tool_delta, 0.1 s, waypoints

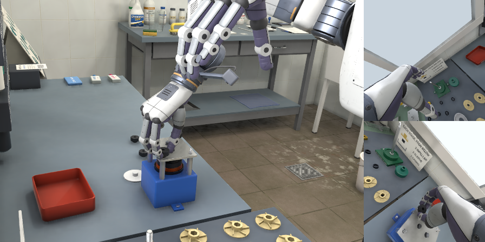R -16 365 727, -1 100 2, -76 1 -65, 16, tips 17 31 124, 24 63 125, 5 62 124, -10 43 56, -22 42 51. L 64 114 477, 0 100 0, 92 0 39, 96, tips 15 12 123, 21 -106 124, 4 -106 125, -13 -107 122, -28 -104 102. Base. Camera 505, 2 38 92, 100 -6 0

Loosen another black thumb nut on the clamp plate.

R501500498499502493485t502522492i497488496m500493497r500500500l501499501 L499499500 B500500500
